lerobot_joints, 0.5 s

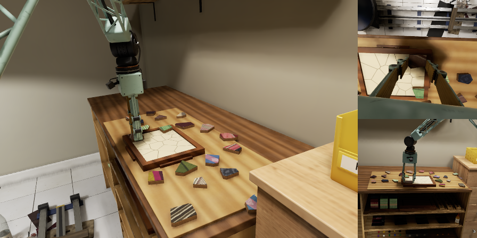R joints -61 45 88 0 46 -113, 444 759 858, 0 0 -100, 10 99 0, 63. Torso joints 35. Base. Camera 229 -177 1230, 38 86 -33, 90 -42 -7
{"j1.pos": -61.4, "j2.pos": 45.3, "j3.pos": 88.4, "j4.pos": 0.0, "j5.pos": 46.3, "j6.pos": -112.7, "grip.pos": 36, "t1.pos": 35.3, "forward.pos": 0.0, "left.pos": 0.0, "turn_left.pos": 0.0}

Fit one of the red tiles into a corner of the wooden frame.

{"j1.pos": -61.4, "j2.pos": 44.9, "j3.pos": 88.3, "j4.pos": 0.0, "j5.pos": 46.7, "j6.pos": -112.7, "grip.pos": 45, "t1.pos": 35.3, "forward.pos": 0.0, "left.pos": 0.0, "turn_left.pos": 0.0}
